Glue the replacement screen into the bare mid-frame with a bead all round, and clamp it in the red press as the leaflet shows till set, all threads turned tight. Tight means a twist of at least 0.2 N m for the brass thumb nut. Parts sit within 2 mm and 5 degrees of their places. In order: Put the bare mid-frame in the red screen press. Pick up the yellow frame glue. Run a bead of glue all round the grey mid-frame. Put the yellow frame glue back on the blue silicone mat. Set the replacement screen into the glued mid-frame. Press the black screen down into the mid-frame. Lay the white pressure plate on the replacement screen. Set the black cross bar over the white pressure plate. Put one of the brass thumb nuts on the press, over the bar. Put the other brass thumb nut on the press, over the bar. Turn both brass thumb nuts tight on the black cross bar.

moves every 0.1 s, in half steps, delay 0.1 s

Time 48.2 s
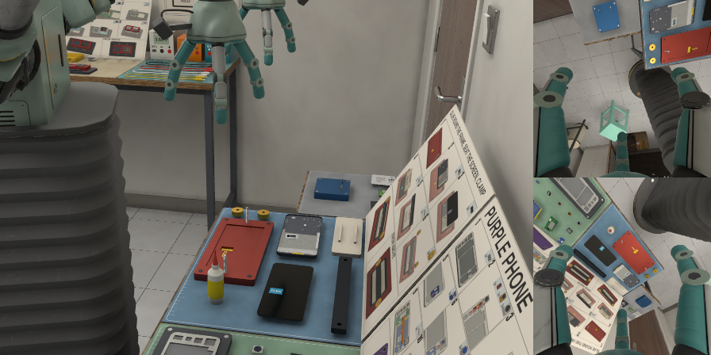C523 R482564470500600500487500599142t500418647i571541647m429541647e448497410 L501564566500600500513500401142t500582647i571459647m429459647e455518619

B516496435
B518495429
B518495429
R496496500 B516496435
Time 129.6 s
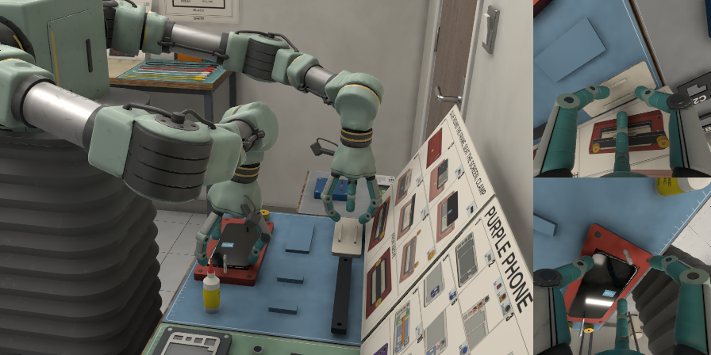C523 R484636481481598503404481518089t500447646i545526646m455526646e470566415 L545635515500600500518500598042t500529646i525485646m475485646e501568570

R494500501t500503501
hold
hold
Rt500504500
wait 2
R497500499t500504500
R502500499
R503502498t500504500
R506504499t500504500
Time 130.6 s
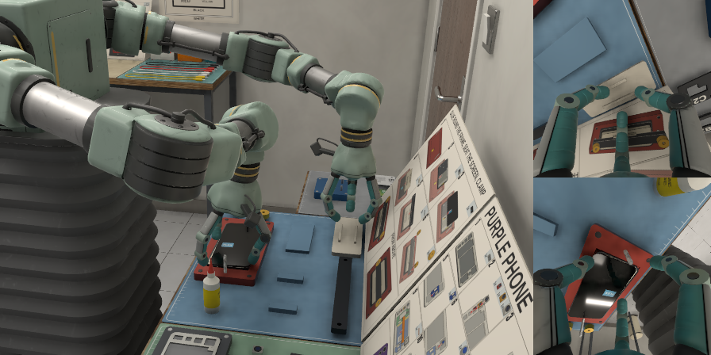C523 R484636481481598503404481518088t500448647i545526646m455526646e470566415 L545635515500600500518500598042t500529646i525485646m475485646e501568570

hold
R500502500
R494502501t500501500
R491500500
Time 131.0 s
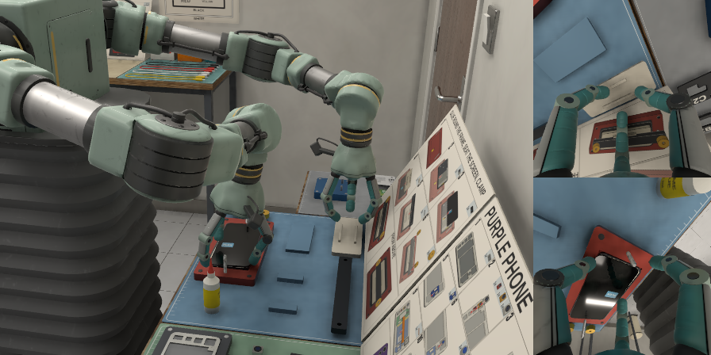C523 R485637481481598503404481518086t500450647i545526646m455526646e470566415 L545634515500600500518500598042t500529646i525485646m475485646e501568570

R489500501t500499500
R489500501
R488500502
R488500502
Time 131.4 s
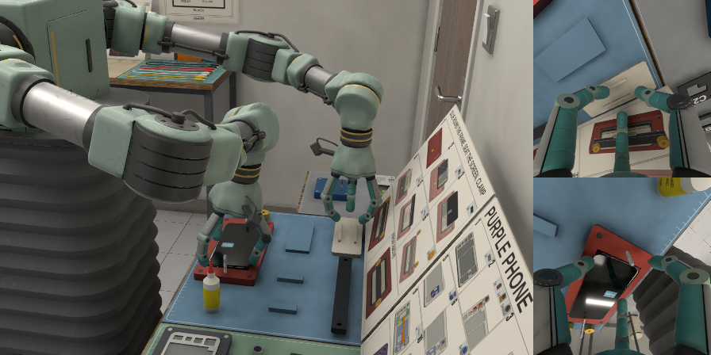C523 R484637481481598503404481518088t500448647i545526646m455526646e470566415 L545635515500600500518500598042t500529646i525485646m475485646e501568570

R488500502
R488502502
R489502501
Rt500504500
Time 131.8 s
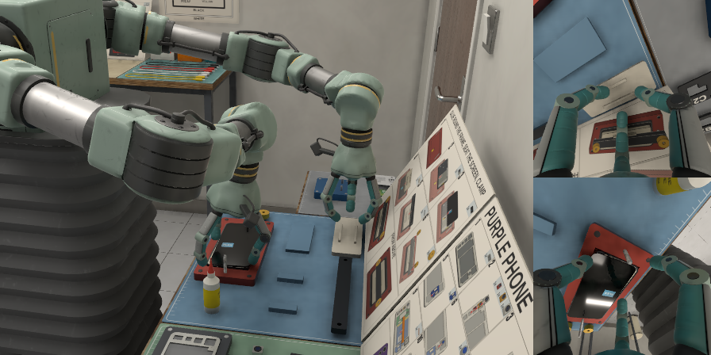C523 R483637481482598503403481518090t500445646i545526646m455526646e470566415 L545635515500600500518500598042t500529646i525485646m475485646e501568570

Rt500505500
hold
Rt500506500
Rt500507500
hold
Rt500507500
Rt500508500
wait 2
R497502499t500509500
R501500497t500509501
R506502494
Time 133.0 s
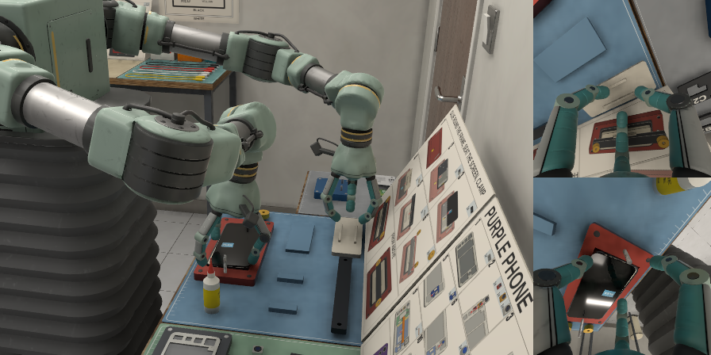C523 R483637481482598503403482518089t500446646i545526646m455526646e470566415 L545635515500600500518500598042t500529646i525485646m475485646e501568570

R508502493
hold
R501504497
R496504498
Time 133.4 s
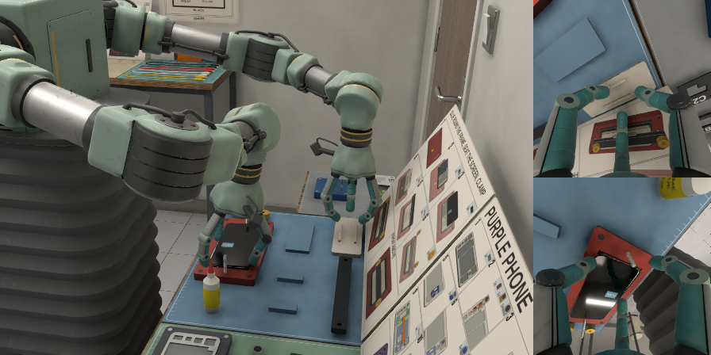C523 R485637481481598503403481518086t500451647i545526646m455526646e470566415 L545634515500600500518500598042t500529646i525485646m475485646e501568570

R493504499t500502499
R488504500t500501499
R487502501t500500499
R485502502t500499500
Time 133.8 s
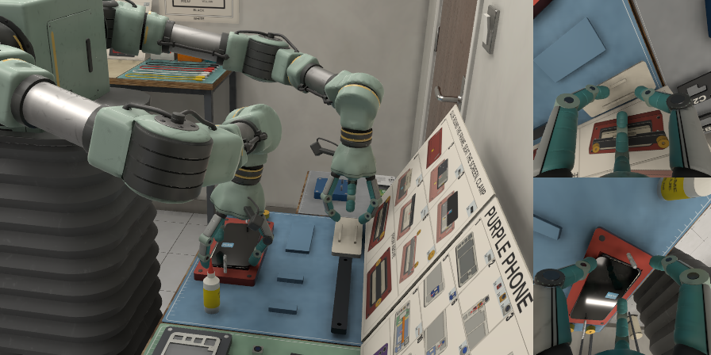C523 R485637481481598503403481518086t500451646i545526646m455526646e470566415 L545635515500600500518500598042t500529646i525485646m475485646e501568570

R485502502
R485504502
R485504502
R485504502
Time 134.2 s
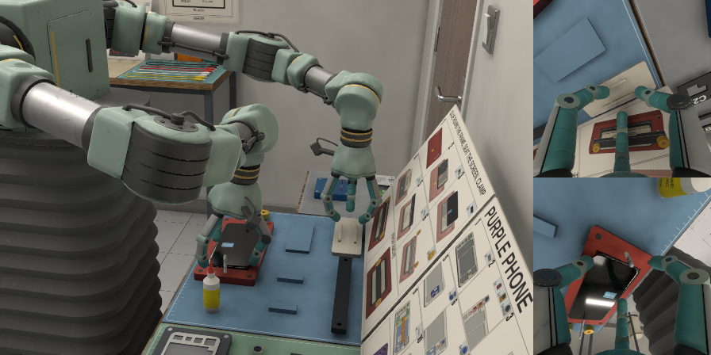C523 R484637481482598503403481518089t500446646i545526646m455526646e470566415 L545635515500600500518500598042t500529646i525485646m475485646e501568570

R484504500
R482506501t500506501
Rt500507501
Rt500509500
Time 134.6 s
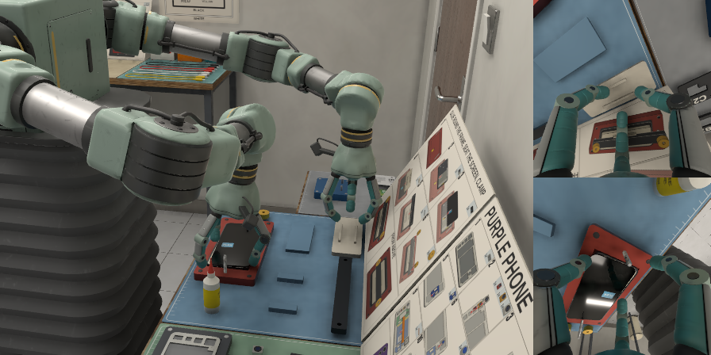C523 R483637481482598503403482518091t500444646i545526646m455526646e469566414 L545635515500600500518500598042t500529646i525485646m475485646e501568570

R487506501t500510500
Rt500512500
hold
Rt500513500
Rt500514500
Rt500515500
Rt500515500
Rt500516500
Rt500516500
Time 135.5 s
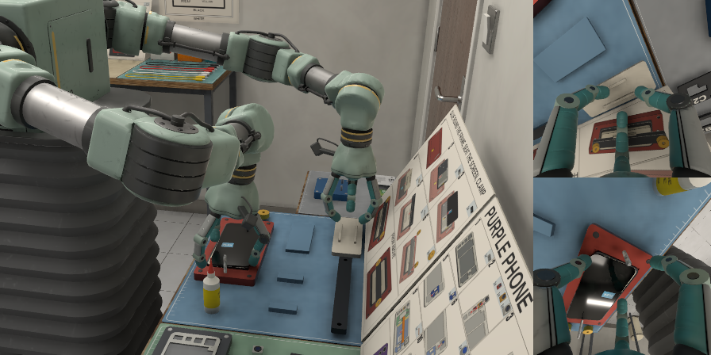C523 R483637481483599503403483518091t500444647i545526646m455526646e469566414 L545635515500600500518500598042t500529646i525485646m475485646e501568570

Rt500517500
hold
Rt500517499
R488504500t500518499
R493502499
R501498497t500518499
R507492496
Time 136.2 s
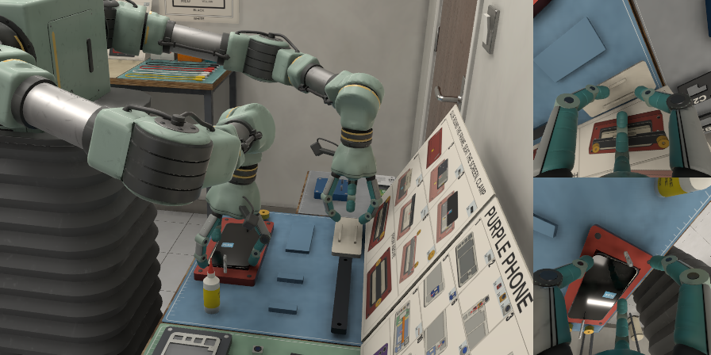C523 R484637481483599503403483518088t500447647i545526646m455526646e469566414 L545635515500600500518500598042t500529646i525485646m475485646e501568570

R508476493500500500500
R508458491498500492500
R512442484496500477500t500504499
R513438479493500467500t500499500
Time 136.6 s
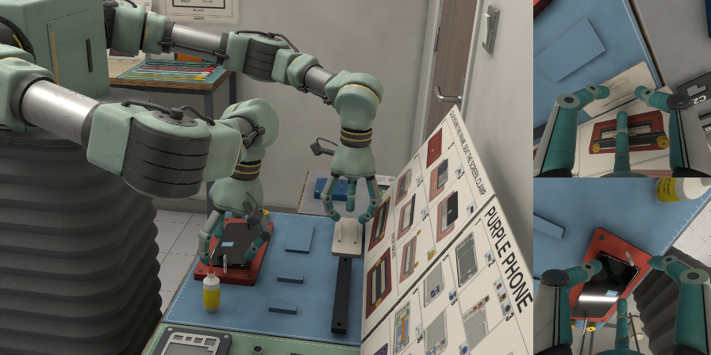C523 R485634480484599503403484518079t500461646i545526646m455526646e470564414 L545634515500600500518500598042t500529646i525485646m475485646e501568570

R511450482494500469500t500490501
Rt500488501
Rt500490500
hold
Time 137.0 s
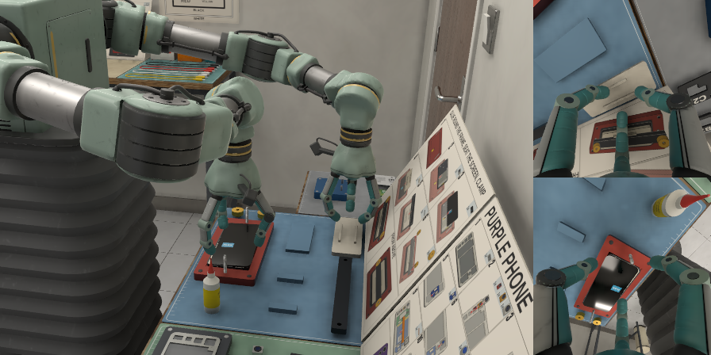C523 R487627477498600500402498518086t500451647i545526646m455526646e469558411 L545634515500600500518500598042t500529646i525485646m475485646e501568570

hold
hold
R510500494500478500500t500504500i496498500m504498500 L496508500
R524502489500452500500t500512500i489494500m511494500 L498520501500502500500
R542506481500418500500t500512500 L498532501
